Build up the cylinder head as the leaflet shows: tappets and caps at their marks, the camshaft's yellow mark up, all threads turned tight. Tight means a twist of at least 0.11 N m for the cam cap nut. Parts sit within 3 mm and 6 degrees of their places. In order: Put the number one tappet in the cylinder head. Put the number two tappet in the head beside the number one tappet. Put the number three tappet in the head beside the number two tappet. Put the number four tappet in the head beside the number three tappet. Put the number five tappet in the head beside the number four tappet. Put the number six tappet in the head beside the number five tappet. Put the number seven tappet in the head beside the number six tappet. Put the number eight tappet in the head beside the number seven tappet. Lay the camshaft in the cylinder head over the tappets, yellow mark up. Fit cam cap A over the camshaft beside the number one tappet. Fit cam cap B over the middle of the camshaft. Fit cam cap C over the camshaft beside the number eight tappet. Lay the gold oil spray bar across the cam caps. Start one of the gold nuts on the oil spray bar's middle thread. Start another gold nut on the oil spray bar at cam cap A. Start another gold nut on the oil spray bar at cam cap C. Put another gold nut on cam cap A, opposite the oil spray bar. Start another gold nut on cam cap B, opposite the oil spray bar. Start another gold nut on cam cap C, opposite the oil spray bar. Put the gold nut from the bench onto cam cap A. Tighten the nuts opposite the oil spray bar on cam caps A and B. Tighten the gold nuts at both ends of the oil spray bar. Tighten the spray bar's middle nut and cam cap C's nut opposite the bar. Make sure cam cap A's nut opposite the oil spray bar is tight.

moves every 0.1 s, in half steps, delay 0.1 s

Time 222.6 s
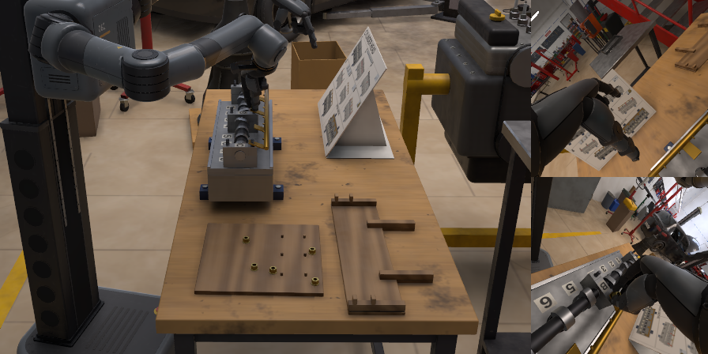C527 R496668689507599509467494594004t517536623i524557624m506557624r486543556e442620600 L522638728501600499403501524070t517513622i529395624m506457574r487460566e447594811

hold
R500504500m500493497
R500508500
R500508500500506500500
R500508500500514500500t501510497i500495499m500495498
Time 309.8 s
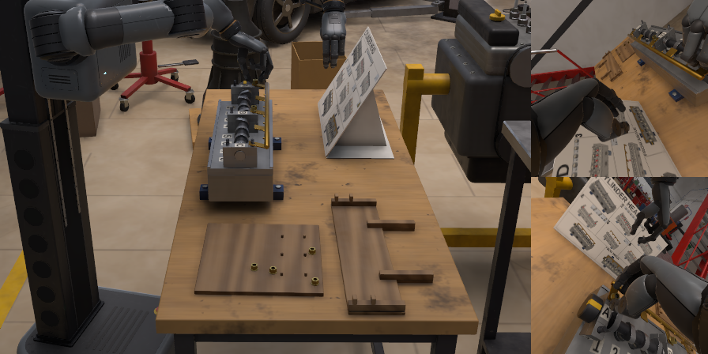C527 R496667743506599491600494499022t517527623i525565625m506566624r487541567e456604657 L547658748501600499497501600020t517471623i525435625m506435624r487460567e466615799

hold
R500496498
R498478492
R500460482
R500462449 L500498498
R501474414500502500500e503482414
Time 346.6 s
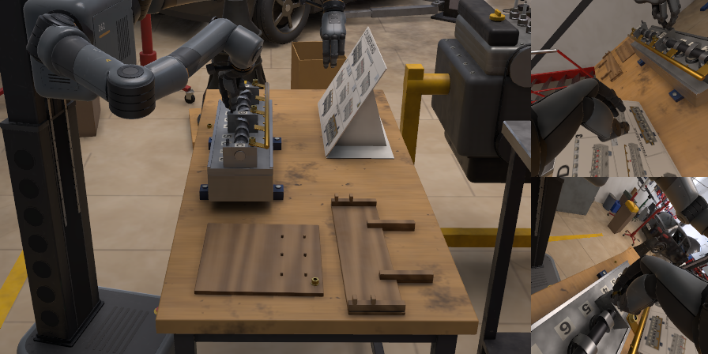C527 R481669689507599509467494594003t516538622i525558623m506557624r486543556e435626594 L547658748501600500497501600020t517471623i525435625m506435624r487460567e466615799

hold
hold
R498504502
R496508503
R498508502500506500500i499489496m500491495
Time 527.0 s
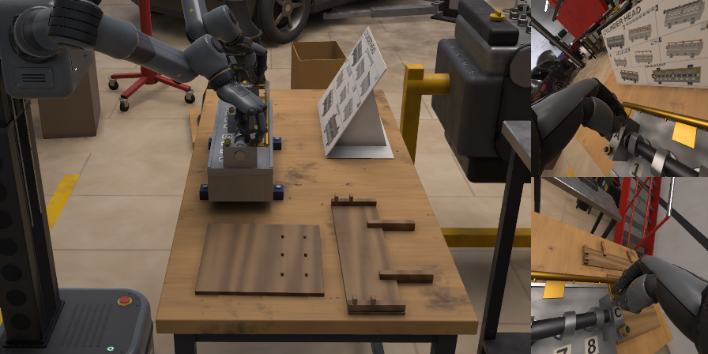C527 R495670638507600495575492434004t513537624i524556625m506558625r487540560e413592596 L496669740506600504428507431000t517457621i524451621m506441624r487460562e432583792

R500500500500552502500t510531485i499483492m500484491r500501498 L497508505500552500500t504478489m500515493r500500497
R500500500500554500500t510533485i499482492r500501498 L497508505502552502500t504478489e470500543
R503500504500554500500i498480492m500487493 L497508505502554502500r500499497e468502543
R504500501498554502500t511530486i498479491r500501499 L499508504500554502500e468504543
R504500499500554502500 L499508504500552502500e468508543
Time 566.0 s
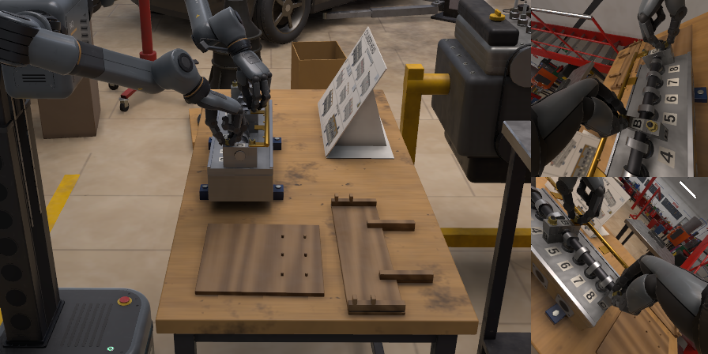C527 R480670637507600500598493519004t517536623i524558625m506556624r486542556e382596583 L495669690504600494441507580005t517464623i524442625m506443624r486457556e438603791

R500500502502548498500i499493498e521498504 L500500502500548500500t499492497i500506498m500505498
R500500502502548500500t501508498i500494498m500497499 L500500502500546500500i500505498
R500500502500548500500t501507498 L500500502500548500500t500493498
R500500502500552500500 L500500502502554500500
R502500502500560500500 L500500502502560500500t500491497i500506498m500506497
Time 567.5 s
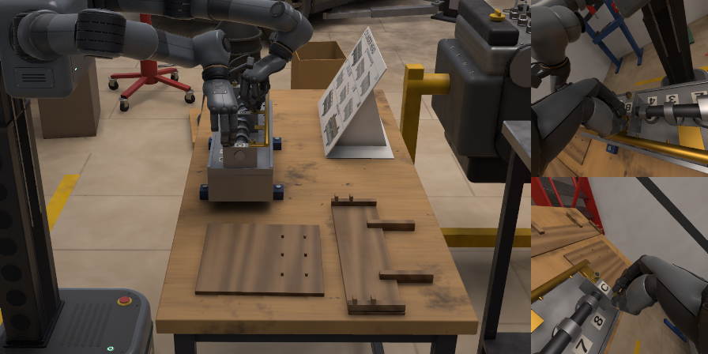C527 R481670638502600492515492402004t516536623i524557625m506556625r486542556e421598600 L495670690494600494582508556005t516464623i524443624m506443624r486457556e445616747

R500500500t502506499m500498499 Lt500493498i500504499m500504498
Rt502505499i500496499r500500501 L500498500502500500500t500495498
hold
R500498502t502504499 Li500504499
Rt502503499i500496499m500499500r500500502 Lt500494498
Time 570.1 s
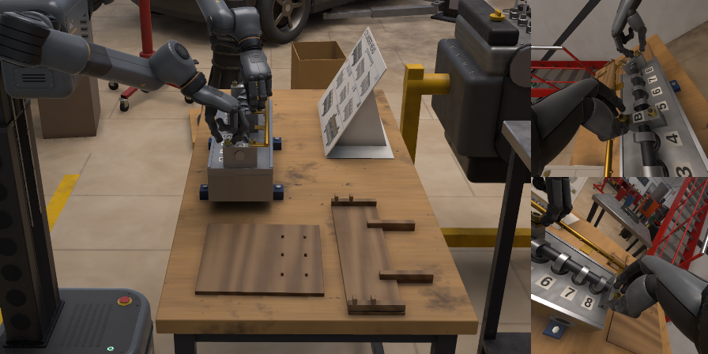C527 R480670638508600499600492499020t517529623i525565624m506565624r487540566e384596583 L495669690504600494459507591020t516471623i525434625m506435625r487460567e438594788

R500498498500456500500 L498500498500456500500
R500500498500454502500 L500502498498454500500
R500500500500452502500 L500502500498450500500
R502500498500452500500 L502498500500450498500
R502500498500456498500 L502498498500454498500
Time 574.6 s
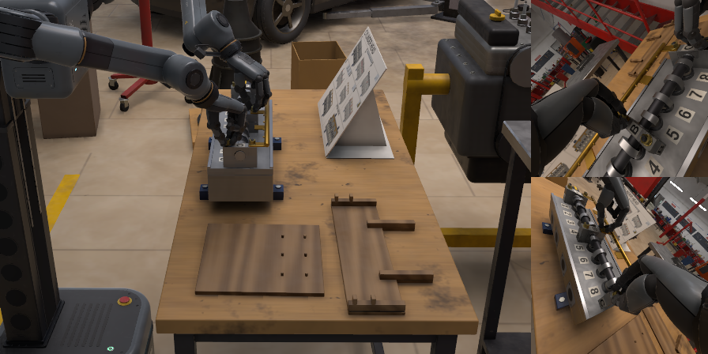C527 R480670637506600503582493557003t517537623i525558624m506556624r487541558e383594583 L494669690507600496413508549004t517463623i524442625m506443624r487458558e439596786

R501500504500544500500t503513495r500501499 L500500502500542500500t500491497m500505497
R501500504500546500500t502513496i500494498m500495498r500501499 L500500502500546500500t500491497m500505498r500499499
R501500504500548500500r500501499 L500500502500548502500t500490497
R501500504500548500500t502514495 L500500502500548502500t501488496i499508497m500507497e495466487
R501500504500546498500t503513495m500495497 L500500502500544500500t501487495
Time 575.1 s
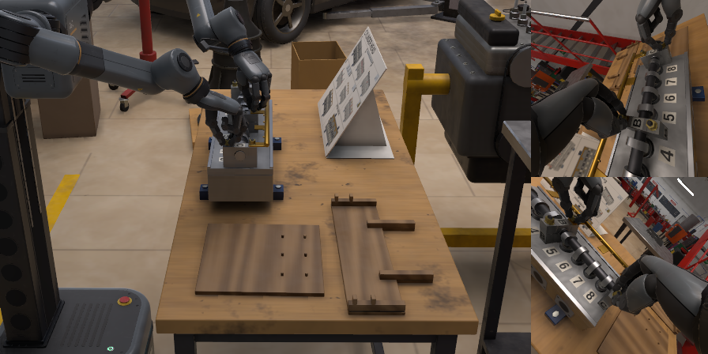C527 R480670637507600500598493518004t517537623i525558624m506556624r486543557e383596583 L495669690504600494442507581005t516464623i524443624m506443624r486457556e438591787

R501500504500542498500t503512496 L501500504500540498500i499509497m500508496
R503498504500540500500 L500500502500540500500
R503498504500542500500e530496506 L500500502502542500500t501486495
R503498504500548500500 L500500502502550500500
R503498504500558500500 L501498504500558500500
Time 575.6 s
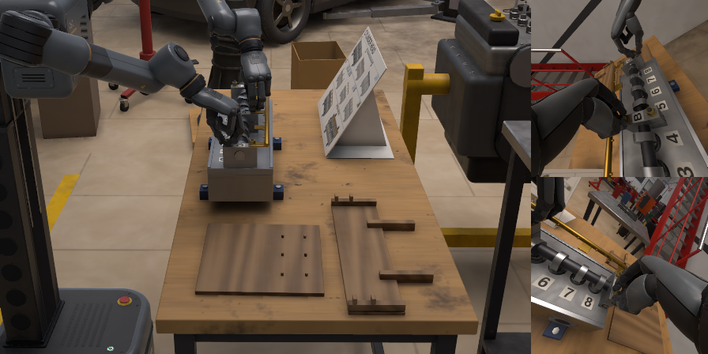C527 R480670638508600498597492477004t517537623i525559624m506556624r486543557e390596584 L495669690503600493479507598004t517464623i524443624m506443624r486457556e440600787

R505500503500570500500 L503498504500570502500
R505500503500582500500e587496535 L502498502500582500500e524560440
R505500503500592500500t502513496 L502500502500592500500
R506500501498596500500 L504500501500596500500
R504498501498584500500t508514496m500495498e578500553 L504500501502584500500
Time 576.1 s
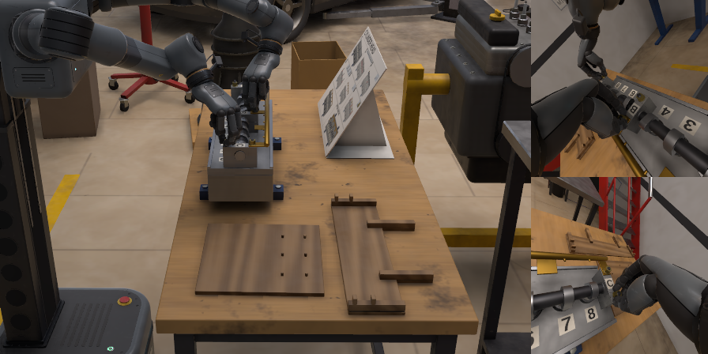C527 R481670638505600494554492416005t513535623i525558624m506556624r486543557e411596594 L495670690496600493554508584004t516464623i524443624m506443624r486457556e446615768

R504498501498570500500 L504498499502570498500
R504498501500556500500t506512496 L502498500502554498500
R502498502500532502500t504511496 L500498502504530499500
hold
R502498500498502500500t503510497 L500498502
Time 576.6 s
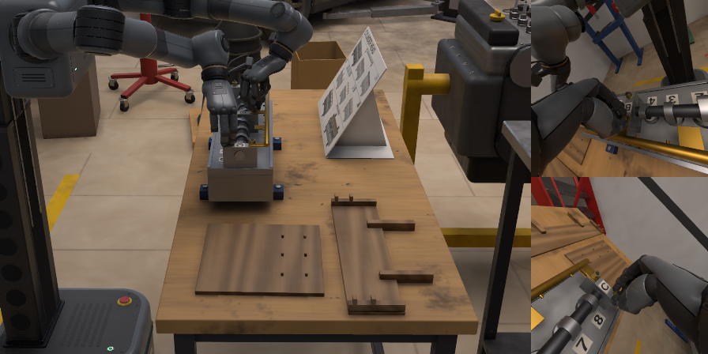C527 R481670638502600493516493402004t517537623i525558624m506556624r486543557e421597601 L495670690493600495582508556004t516464623i524443624m506443624r486457556e444616746

Rt503511496 L500498502502500498500
Rt502508498i500496499m500497499 L502498502502498498500t501491498i500505499m500505498
R502498500500496500500t500502500i500499500m500499500 L502498502502496498500t500498500i500501500m500501500
R502498500500494500500t500499500i500501500m500501500 L500498502502494498500t500501500i500499500m500499500
R502498500500494502500t500499500i500501500m500502500 L500498502502492500500t500501500m500498500
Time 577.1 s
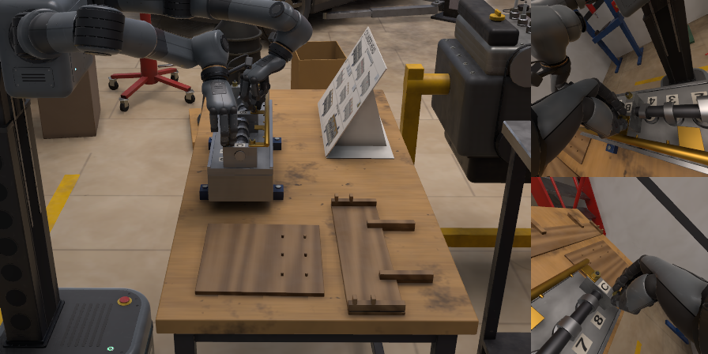C527 R481670638503600493518492402006t517536624i525559625m506556624r486543557e420597600 L495669690495600494581508558007t516466623i524442625m506443625r486457556e445616748

R502498500500490502500t500498500i500502500m500503500 L502498502502490500500t500501499i500498499m500497499
R502496500498482500500t500498500i500503500m500503500 L502496502502482500500t500502500i500497500m500497500
R500496500498468500500t500495500i500505500m500507500r500499502 L500496502500468500500t501504500i501494500m500494500r500501503
R498498500500442502500t500495500i500503500m500507500r500499505 L500498502500442498500i501494500r500502506e502496608
R496500501500422502500i500502500m500505500r500499505 L498500502500422498500i500496500r500503507
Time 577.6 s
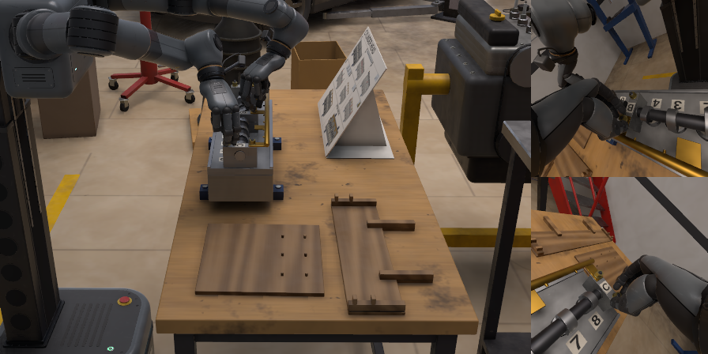C527 R482670638504600493544492411017t517531624i525564625m506564624r487542559e415596596 L496669690497600495562506578017t516470623i525436625m506436624r487458559e446616763

R494498499500414500500m500501500r500499506e421494453 L493498504498414500500t500502500r500501506e481480618
R494498499500414500500r500499505 L494498499498412500500r500500504e476466601
R495500497500420500500r500499504 L496500499498418500500r500500503
R497502496500428500500 L498500498498428498500r500500502e478442550
R499500496502438500500r500500501 L500500498498440498500
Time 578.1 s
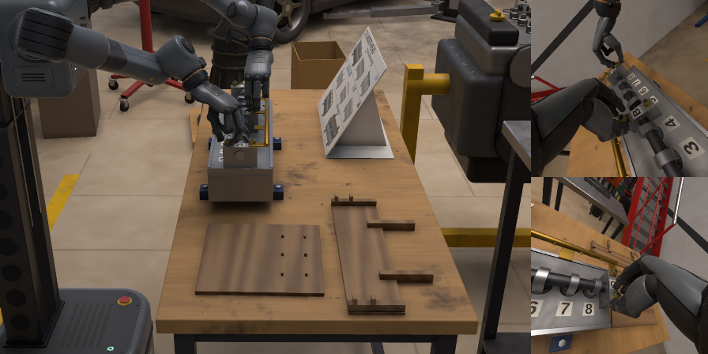C527 R481670638508600496594492466020t517529624i525565624m506565624r487540566e394596585 L495669690501600493490507599020t517471623i525435625m506435624r487460566e441606787

R499500496502446500500r500500501 L500500500498448500500
R500500498500454500500 L498500500500454500500
R500500498500460500500 L498498500500460500500
R500500498502464500500 L500500498498462500500
R500502498502464502500 L500500498498462500500
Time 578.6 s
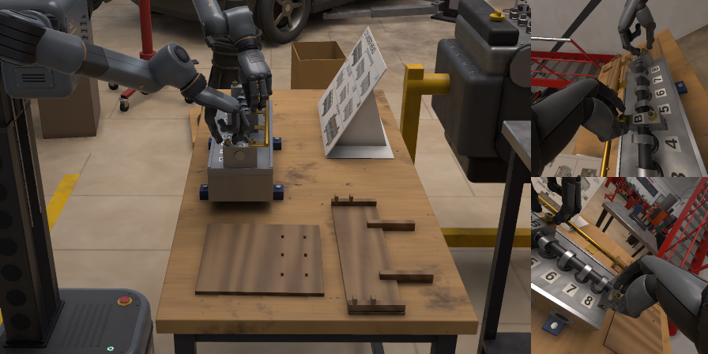C527 R480670638508600500599492508020t517529624i525565624m506565624r487540567e384596583 L495669690504600494451508587020t517471623i525435625m506435624r487460566e438593788

R500500498500462502500 L500500498500460500500
R500498500500458500500 L500500500500456500500e502510502
R500500500500456500500 L500500500500454500500
R502500498500456500500 L500498498498456498500
R502500498500458500500 L500498498498458498500
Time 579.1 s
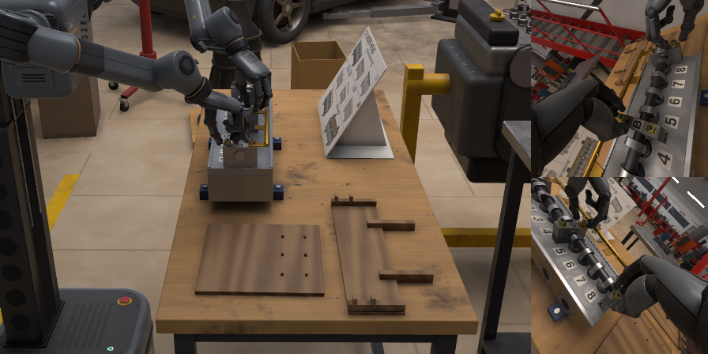C527 R480670638507600503589492546020t517529624i525565624m506565624r487540567e382595583 L494669690506600495421508561020t517471623i525435625m506435624r487460566e438595788

R500500498498460500500 L500502498500460500500
R500500498498462500500 L500500498500462500500
R500500500500460500500 L500500498500462500500e509498474
R498500500500456502500 L500500498500458500500
R500500500500452502500e535492509 L502500498500454500500
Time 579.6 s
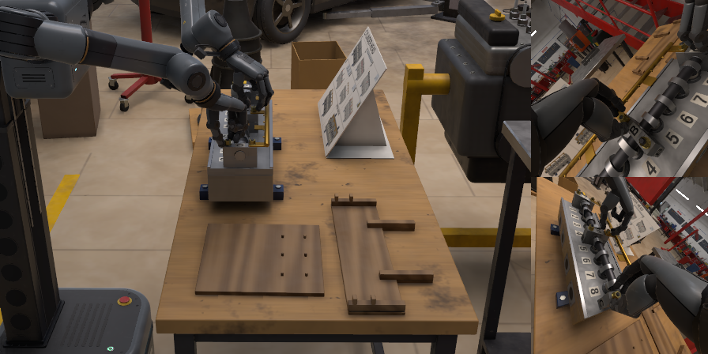C527 R480670637506600504565493575020t517529624i525565624m506565624r487540567e386594584 L494669690508600497404508526020t517471623i525435625m506435624r487460566e441597782

R500500498500446500500 L502500498500446500500
R502500500500436500500 L502500498500436500500e514500440
R500502500500420502500 L502500498500422502500
R502500500500408500500 L502502498502410502500
R504502499500400500500e592518540 L502504498502400500500e508520398
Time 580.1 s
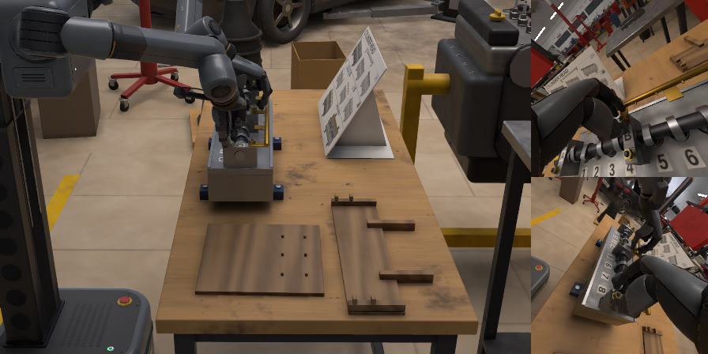C527 R481669637502600507505493600020t517529624i525565624m506565624r487540567e402595589 L495669689507600502408507461020t517471623i525435625m506435624r487460566e444599765

R502504500498402502500 L502504498500404500500
R502502502498438502500 L500500498500440500500
R500502502498478500500 L498500500502478502500
hold
hold
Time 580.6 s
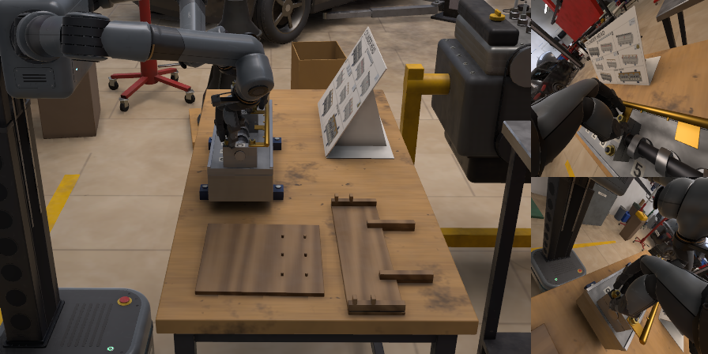C527 R481670637499600506459494591020t517529624i525565624m506565624r487540567e414598595 L495669689505600505436507424020t517471623i525435625m506435624r487460566e445603751

R498500498
hold
Rt500505500i500496500m500495500 L502502502500502500500t500496500i500505500m500504500
R500500500500504500500 L500500502500504500500
R498500500500506500500t500505500i500495500m500495500 L498500502500506500500i500505500m500505500
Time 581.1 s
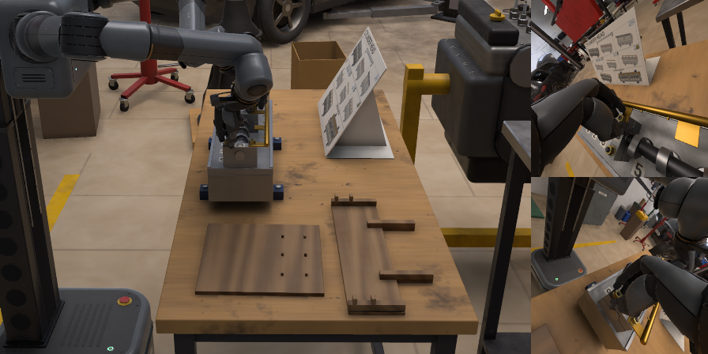C527 R481670637499600506460494591013t517532624i525562625m506562625r487540567e414598595 L495670689505600505434507425014t517469623i525438625m506438624r487460566e445603751

R498500500500508500500t500504500i500495500m500495500 L498500500500508498500t500497500i500505500m500505500
R500500500500508500500t500507498i500497499m500497499r500500499 L500500500500508498500t500497500
R500500500500508500500t502517494i499493497m500493496r500500497 L500500500498508500500
R500500500500516500500t503523490i499490495m500490494 L500500500500514502500t501497499i500503499m500501499
R498500500500526500500t502520492m500491496r500500497 L498500500500526500500t502488496i499508497m500505497r500500498
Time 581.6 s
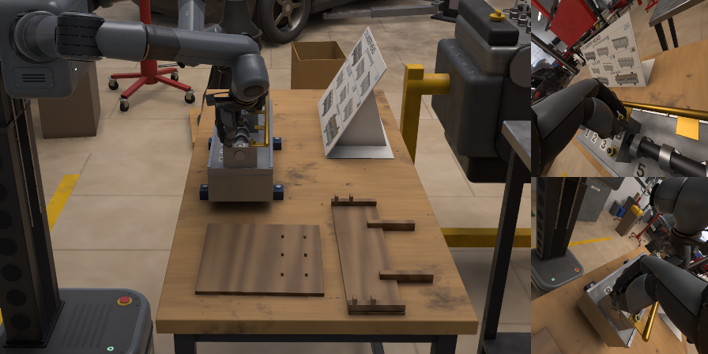C527 R481671637499600506469494595004t517537623i525558624m506558624r487540564e412598593 L495670689505600505428507431008t516466623i525441625m506443624r487460566e445602754

R496498503500550500500t502521491i499489496m500490495r500500497e457484478 L498500502500550500500t502483494i499510496m500508496r500500497e499482547
R496498503500580500500t503522491i499488496m500488495r500500497 L498498502500580500500t502485495m500507497
R496498503500592498500m500489495r500500497 L498498502500592500500t502484494m500508496r500500497e490480592
R498500502500588498500t504521491i499489496r500500497 L499498504498588500500t502482493i499510496m500509495r500500497
R498500502502576500500t504519492i499490496m500491495 L499498504498578500500t502480492i499511496m500510495e484490573
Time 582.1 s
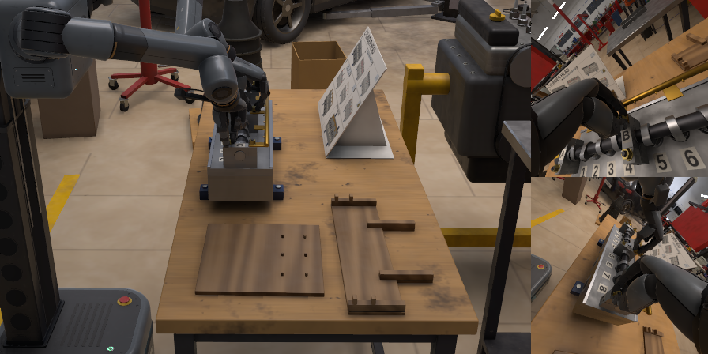C527 R480671637504600505536494593003t516538623i524557624m506557624r487540560e394594586 L495670689507600500401507493004t518464622i524443624m506443624r487460562e443598773

R500500500502564500500t504517493i499491497m500492496r500501498 L500498502500566500500t501481493r500500497
R500500502500554500500t503516494i499492497r500501498 L500498502500554500500t501482493
R500500502500546500500t503515495m500493497 L500498502498546500500t501483494i499511496r500499497
R500500502502542500500t503514495i499492497r500501499 L500498502498540500500t500485494i499510496m500509495
R500500502500540500500i499493498m500494497 L500498502500538500500t500487495i499509497m500508496r500499498e490490520
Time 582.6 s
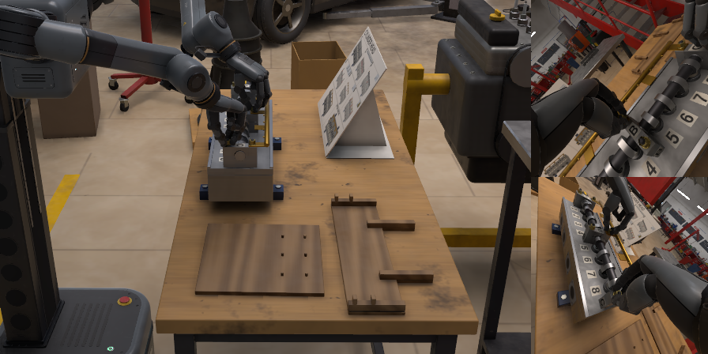C527 R480671637506600504576493564004t517537623i524558624m506557624r487541557e384594584 L494670690507600497410508542004t518463622i524443625m506443624r487459558e440598785

R500500502500538500500t503514495r500501499 L500498502500538500500t500488495r500499499
R500500502500538500500t502513495 L500498502500538500500t500488496i499508497r500499499
R500500502500542500500 L500500502500540502500t500488496m500507496r500499499
R500500502500546500500t502512496i500494498m500495497 L500500502500544502500
R500500502502548498500 L501500504500546500500
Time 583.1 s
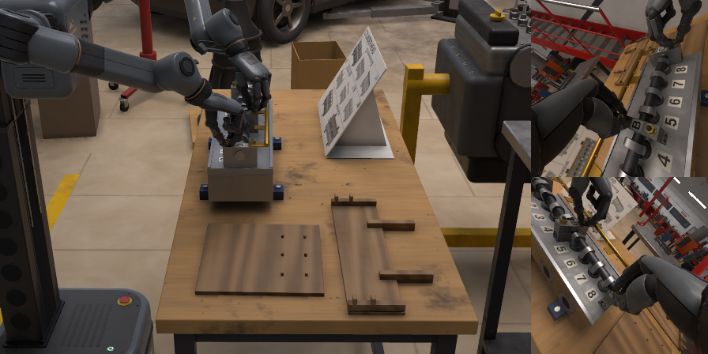C527 R480671637507600501595493531004t516537623i524558624m506557624r486542556e382595583 L495670690505600495432507573004t517464622i524443624m506443624r486457556e438594788

R502500502502544498500 L501498504500544500500t500486495i499508497m500508496
R502498502500540500500 L501498504500538500500i499509497
R502498502500536500500t503514495i499494497m500494497 L502500502502536500500t500486495i499510496m500509496
R502498502500538500500i499492497m500493497e524494505 L502498502502538500500
R502498502500540500500 L500498502500540500500
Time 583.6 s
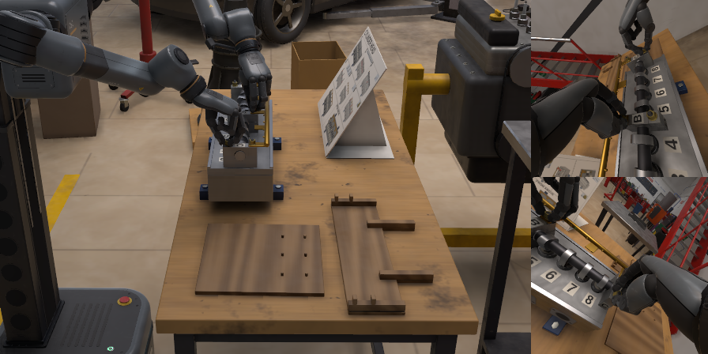C527 R480671638508600499599492493004t516537623i524558624m506557624r486542556e386596584 L495670690503600493464508593004t517464622i524443624m506443624r486457556e438594786

R502500502500546500500t504516494m500492496 L503500504500546500500
R502500502500556500500 L503498504502556500500
R502500502500566500500t503516495 L502498502502566500500t500487495i499508497m500508496e520562469
R504500501500576500500t503515495 L502498502500576500500
R504500501500586500500e589494545 L504498501500586500500e526544417
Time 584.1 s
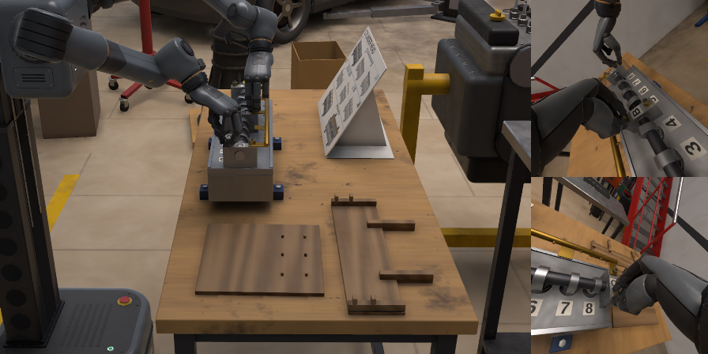C527 R481671638507600495580492441004t515536623i524557624m506557624r486542556e401595588 L495670690500600492519508598004t517464622i524443624m506443624r486457556e443611781

R504500501500594500500t506515495i499494498m500494497 L504498501502594502500
R504500501500590500500t508514495 L504498501502590500500
R504500501500576500500t511513496i500495498m500496498e563500548 L504498499502578500500
R505498503500558500500t508510497i500496498m500499499 L502498500502558500500
R507498505500530500500t508509498i500495499 L502498500502530500500
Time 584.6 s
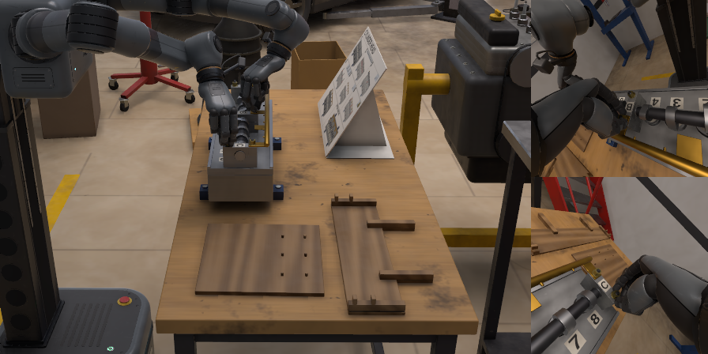C527 R480671638502600492520492402002t509537622i525559624m506552622r486542556e420595600 L495670690495600494580508560004t517464622i524443624m506444624r486457556e445616749

hold
R507498505502502498500t509511497i499494498m500499500 L500498502
Rt509509498m500499500 Lt499485495i499509497
Lt499490497i500507498m500505497
Rt503505499i500496499 Lt499495499i500504499m500503499
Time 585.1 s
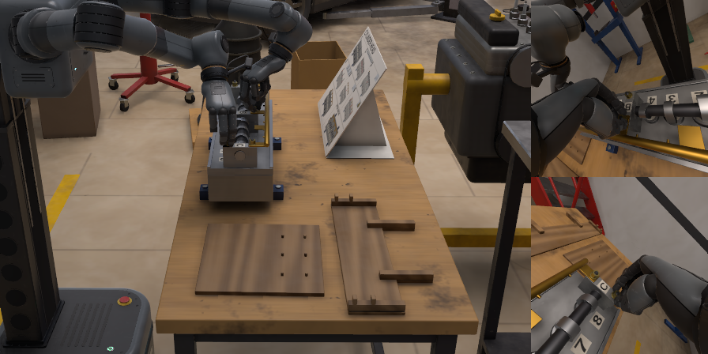C527 R480670638502600492516492402002t512538622i525559624m506554623r486542556e421595601 L495670690495600494582508557004t516464622i524443625m506443624r486457556e445616746

R506500501502496500500t499501500i500499500m500500499 L502498502502496500500t501499500i500501500m500501500
R506498501500494502500t499500500i500501500m500501500 L502498502502494500500t501500500i500499500m500499500
R505498503500492500500t499499500i500501500m500502500 L502498502500494500500t501501499i500499499
R503498504502488500500t500499499i500502500m500502500 L502496502500490500500t500502499i500498499m500498499
R502498502502482502500t500498499i500503500m500502500 L500496502500482500500t500503500i500498500m500498500
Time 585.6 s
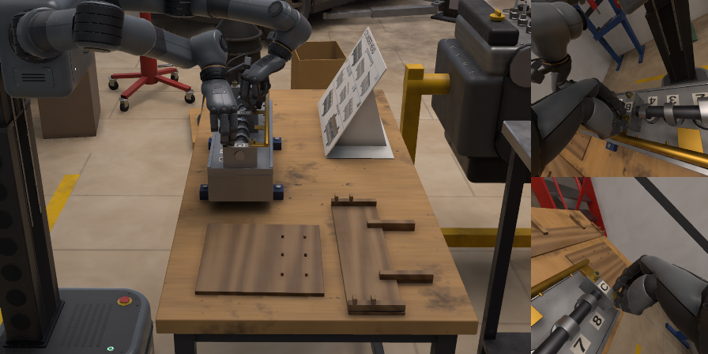C527 R481670638503600492522492403007t510535623i525560625m506556623r486542556e419595600 L495669690495600495579507561009t517466622i525440625m506441624r486457556e445615751

R500498502500466502500t502494500i500505500m500506500r500499503 L500498502500466500500t500504501i500497500m500496500
R498500500500440500500t505493501m500508501r500498506 L498500502500440500500t500501500i500497500m500497500
R496500501500420500500t505495501m500508501r500498508 L496500503498420500500
R494498499500412500500t504498501m500504501 L494500499498412500500e481478616
R493500497500412502500m500501501r500500504 L493498497498412500500m500499500r500500501
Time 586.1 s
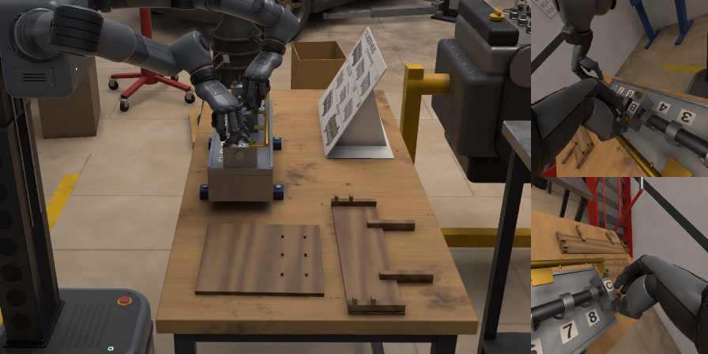C527 R481670639506600494572491431020t515529623i525565625m506566624r487540564e406595591 L495669691499600494532506595014t517468622i525436625m506438624r486457556e444614777

R495502495502420502500 L495500497498420500500t500502501i500499500m500498500r500501505
R497504496502428500500t501500500r500500502 L498502498498428500500t500503501m500497500r500503506e479442545
R500502498500438500500 L500502500498438500500r500502507
R500502498500450500500 L498502500498452500500r500501505
R500502500502472500500 L498502500498474500500r500500504
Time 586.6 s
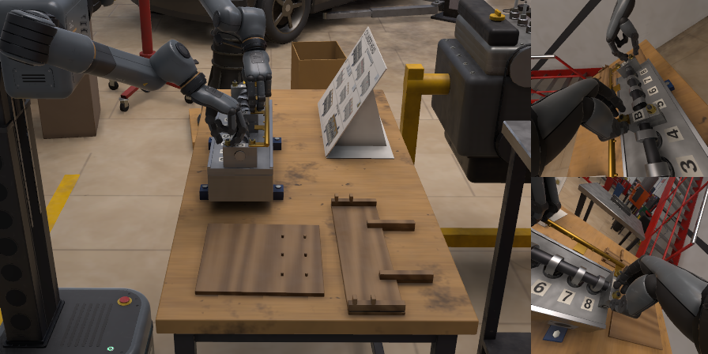C527 R480670638508600497599492487020t517529623i525565625m506565625r487540567e388596584 L495669690502600493470507595019t517471623i525435625m506435624r487460564e439599788

hold
L500502502500498500500
R502500500
hold
Lt500501500
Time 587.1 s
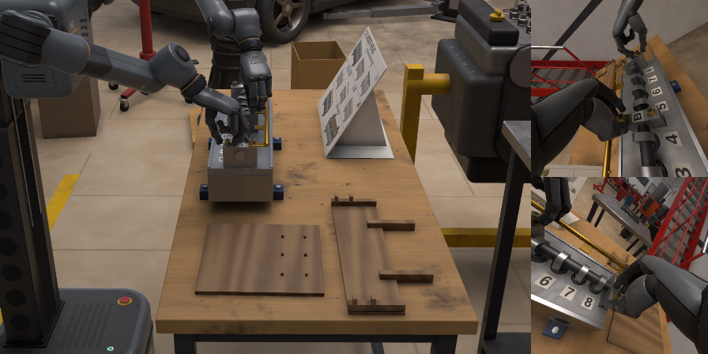C527 R481670638508600499599492490020t517529623i525565625m506565625r487540567e387596584 L495669690503600493466508594019t517471623i525435625m506435624r487460566e439598788

hold
R498500500 L498498500
R496498503
hold
hold
L500498500
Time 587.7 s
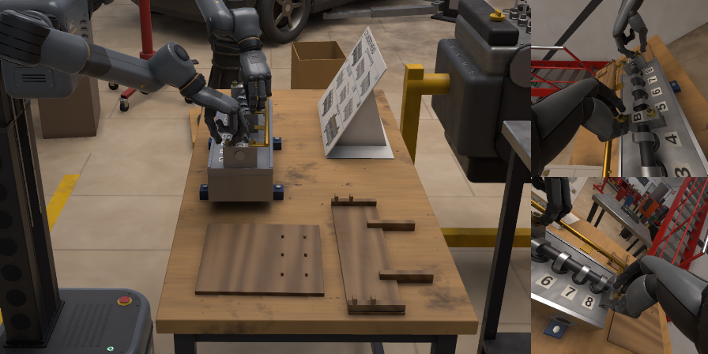C527 R480670638508600499599492490020t517529623i525565625m506565625r487540567e387596583 L494669690503600493467508594020t517472623i525435625m506435624r487460566e439598789

hold
R502500498500480500500 L500498500500492500500
R502498498500450500500 L500496500500480500500
R499496496500436500500 L498496498500472500500e492460491
R497496496500440500500 L498498498500470500500
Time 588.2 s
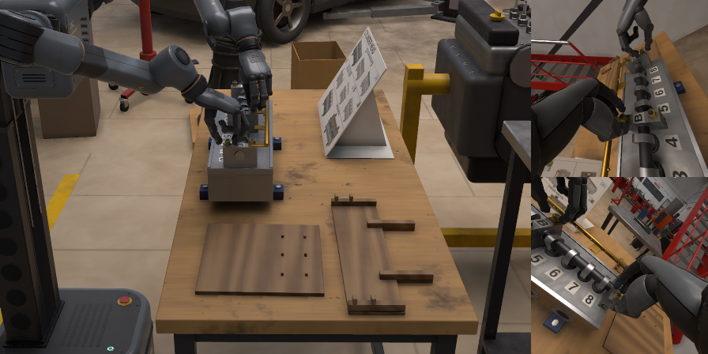C527 R480670638508600500598492520020t517529623i525565625m506565625r487540567e382595583 L495669690504600493455508589020t517472623i525435625m506435624r487460566e438593788

R500498498500450500500 L498500498500470500500
R502500500500456500500 L500502500500468500500
R502500500500460500500 L500502502500460500500
R500500498500462500500 L500500500500452500500
R498500498498462500500e518488507 L500498498500444500500
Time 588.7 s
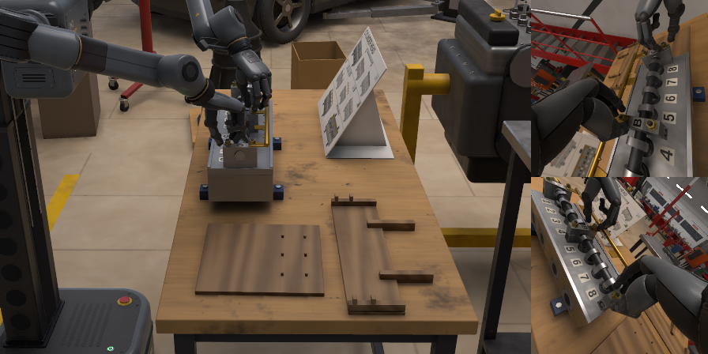C527 R480670637507600504581492558020t517528623i525565625m506565625r487540567e382594583 L494669690505600495427507568020t517472623i525435625m506435624r487460566e438594788

R500500500498462500500 L499498496498436498500
R500500500500460500500 L499500496498426498500e517508462
R500502498500456502500 L499500496500420500500
R500500498500448502500 L501500496500418500500
R500500500500438502500 L501502496500416500500e518502421
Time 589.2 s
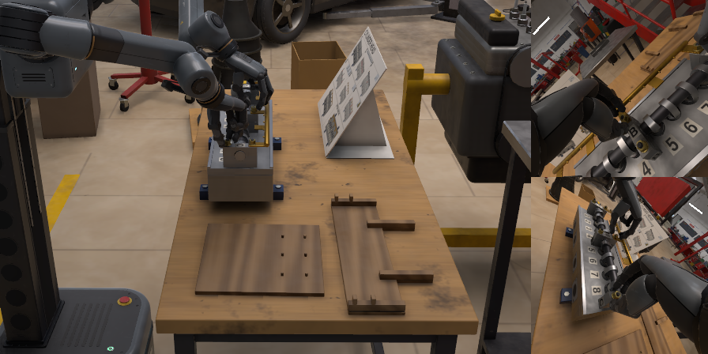C527 R480670637505600505552493585020t517528623i525565625m506565625r487540567e390592585 L494668690508600498400508505020t517472623i525435625m506435624r487460566e442597777

R500500500500426500500 L502500498500416502500
R502500500500414500500 L502500498502416502500
R504502501500404500500e589516537 L502504498502416502500e506518411
R504504501500400502500 L502504498500416500500
R502502502498424502500 L500502500500438500500
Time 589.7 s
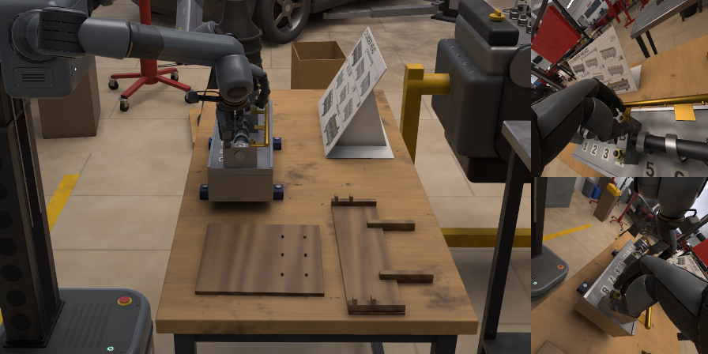C527 R481670637500600507473493596020t517528623i525565625m506565625r487540567e410596593 L495669689506600504426507433020t517472623i525435625m506435624r487460566e445601755

R500502500498466500500 L498504500500472502500
L496500501
hold
hold
hold
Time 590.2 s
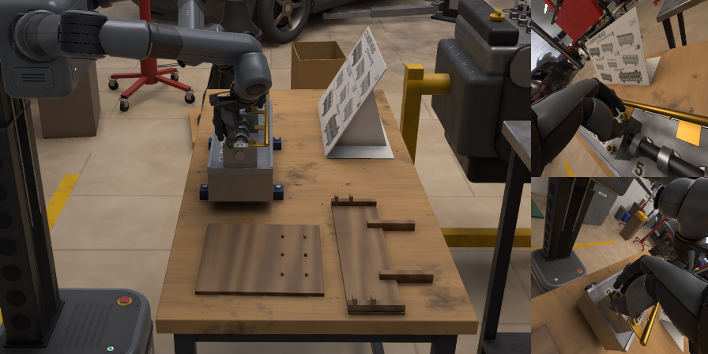C527 R480670637499600506459494591020t517528623i525565625m506565625r487540567e414598595 L494669689505600505435507424020t517472623i525435625m506435624r487460566e445602751

hold
R502502500 L504502501
hold
hold
Ri500499500m500499500
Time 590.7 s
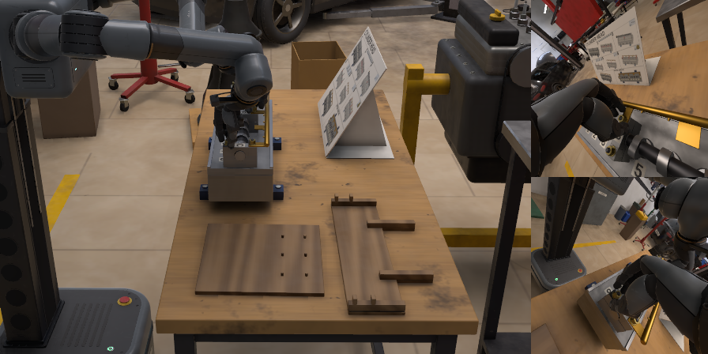C527 R481670637499600506459494591020t517528623i525565625m506565625r487540567e414598595 L495670689505600505435507424020t517472623i525435625m506435624r487460566e445603751

R500500500500502500500t500504500i499495500m500495500 L498500500500502500500t500496500i500505500m500504500
R498500500500506500500m500495500 L498502500500506500500
R498500502500506500500t500504500i499494500m500495500 L500500500500506500500i500505500m500504500
R498500500500506500500t500504500i500495500m500495500 L500500500500506500500t500497500i500504500m500504500
R500500500500508500500t500504500 L498500500500508500500t500497500m500504500
R500500500500512500500t500503499i500497499m500498499 L498500500500512500500t500497500
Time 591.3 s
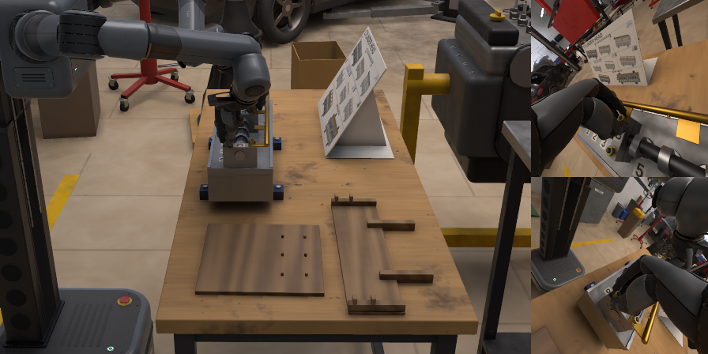C527 R481670637499600506464494593009t517533624i525559625m506558625r487540567e413597594 L495670689505600504431507428010t517467623i525441625m506440624r487460566e445602753

R500500500500522500500t501509497i499494498m500496498r500500497 L498500500500522500500t501496499i500504499m500501499
R498500500500536500500t502512496i499492497m500495497e470486486 L498500500500536500500t501489496i499508497m500503498r500500497e499482533
R498500500500566500500r500500497 L498500502500562500500t501487496i499509497m500504498
R496500501500592500500i499491497m500495498r500500497 L499498504500584500500t501488496m500505498r500500497
R496500501500594498500t502512496m500495498r500500497 L499498504500588500500t501486495i499508497m500506497r500500497e490484588
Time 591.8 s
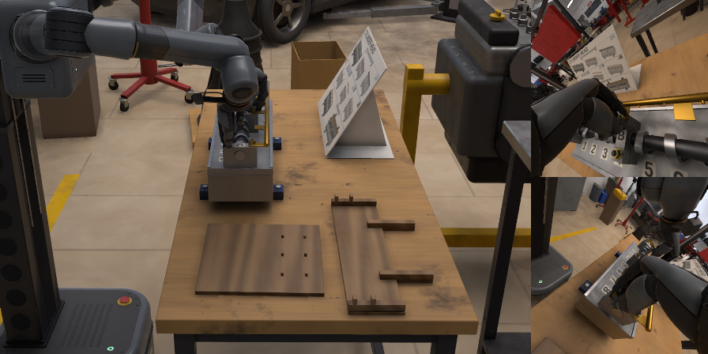C527 R481671637501600506504494600006t516535623i524558625m506557624r487540563e401594588 L495670689507600503409507459005t517464623i524443624m506443624r487460564e444598766

R498500500500586498500t502514496i499490497m500494498r500500497 L499498504500580500500t501484494i499509496m500507496r500500497
R498500500502572500500t503515495m500493497r500500497 L499498504500566500500t501483494i499510496r500500497
R498500500502558500500i499490496 L498498502498554500500t501482493i499511496m500508496r500500497e486496552
R498500500500548498500t503513496i499491497m500494497r500501497 L500498502498544500500t501483493
R498500500500544498500t502511497i499492497m500495498 L500498502500540500500r500499498
